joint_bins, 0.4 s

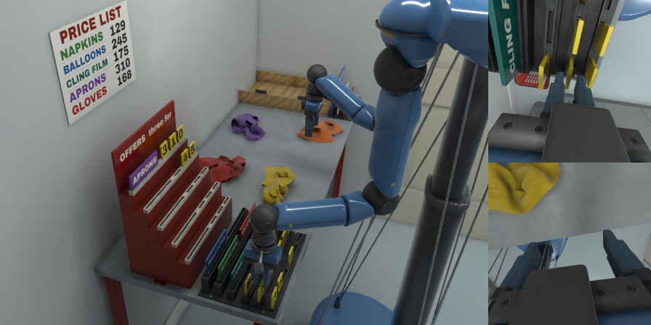R joints 24 -4 118 0 -114 -23, 371 -342 212, 0 0 -100, 0 -100 0, 94. L joints 32 -9 101 0 -92 -122, 337 375 92, 0 0 -100, -100 0 0, 18. Torso joints 845. Base. Camera 66 1286 1097, 28 -79 -54, -94 -34 1

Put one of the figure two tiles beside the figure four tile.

128 128 128 128 128 128 255 129 130 110 128 144 127 48 128 128 128 128
